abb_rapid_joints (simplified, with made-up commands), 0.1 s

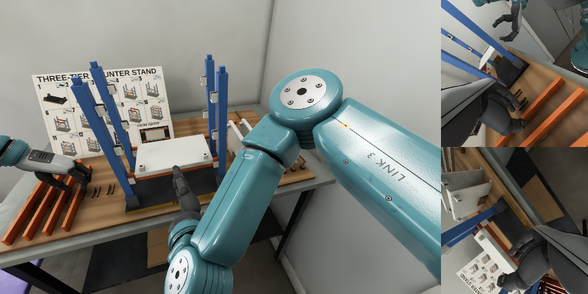R joints 114 0 -124 128 -158 105 128, 495 -11 960, 94 14 32, 33 -5 -94, 41, tips 15 8 124, 21 64 125, 4 64 125. L joints 92 41 -77 55 116 -77 -84, 629 281 878, 14 0 -99, 0 100 0, 26, tips 15 -26 125, 21 -67 126, 4 -67 125. Torso joints 213. Base. Head -16 38. Camera 192 -24 1279, 76 -22 -61, -27 -96 0
T_ROB_R: MoveAbsJ [113.7,-0.1,-123.9,127.5,-158.1,104.8,128.0], v10, fine, tool0;
T_ROB_R: g_MoveTo 40.7;
T_ROB_R: Set_thumb [15.2,8.3,124.2];
T_ROB_R: Set_index [21.2,63.6,125.2];
T_ROB_R: Set_middle [4.2,64.4,125.2];
T_ROB_L: MoveAbsJ [92.2,41.4,-77.0,55.1,115.5,-76.6,-84.0], v10, fine, tool0;
T_ROB_L: g_MoveTo 26.2;
T_ROB_L: Set_thumb [15.2,-25.9,124.7];
T_ROB_L: Set_index [21.4,-67.3,125.5];
T_ROB_L: Set_middle [4.4,-67.0,125.2];
Set_torso [213.4];
Set_base [0.0,0.0,0.0];
Set_head [-15.9,37.9];

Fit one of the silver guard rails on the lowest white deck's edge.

T_ROB_R: MoveAbsJ [114.4,-0.4,-122.7,130.2,-154.9,105.9,126.5], v150, fine, tool0;
T_ROB_R: g_MoveTo 27.7;
T_ROB_R: Set_thumb [15.1,23.3,124.2];
T_ROB_R: Set_index [21.1,64.0,125.3];
T_ROB_R: Set_middle [4.1,64.8,125.3];
T_ROB_L: MoveAbsJ [92.2,41.3,-77.0,55.0,115.5,-76.6,-84.1], v10, fine, tool0;
T_ROB_L: g_MoveTo 26.1;
T_ROB_L: Set_thumb [15.0,-26.1,124.7];
T_ROB_L: Set_index [21.4,-67.3,125.6];
T_ROB_L: Set_middle [4.3,-66.2,125.6];
